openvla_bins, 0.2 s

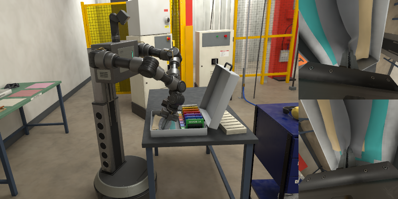R 91 179 1475, -38 86 32, 92 36 14, 3. L 121 122 1643, -27 86 43, -83 -44 35, 3. Base. Camera 662, -6 -95 -31

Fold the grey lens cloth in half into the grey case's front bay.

129 128 128 127 129 127 0 129 129 128 129 128 128 0 128 128 128
